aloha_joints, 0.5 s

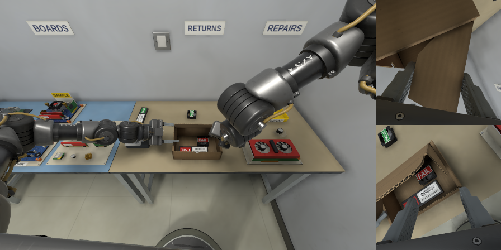R joints 117 6 -118 133 -70 -23 53, 477 -100 204, 52 2 -85, -27 -94 -19, 60. L joints 74 46 -109 105 3 3 28, 554 92 123, 34 -86 -37, 80 6 60, 63. Torso joints 745. Base. Head 4 47. Camera 130 6 641, 68 5 -73, 7 -100 0
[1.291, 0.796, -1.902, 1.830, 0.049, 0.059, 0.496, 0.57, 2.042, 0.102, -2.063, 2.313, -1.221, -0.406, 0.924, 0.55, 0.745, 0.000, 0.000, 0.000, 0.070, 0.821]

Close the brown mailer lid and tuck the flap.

[1.291, 0.795, -1.903, 1.830, 0.049, 0.057, 0.494, 0.52, 2.118, 0.200, -1.926, 2.176, -1.154, -0.067, 1.033, 0.55, 0.745, 0.000, 0.000, 0.000, 0.068, 0.822]
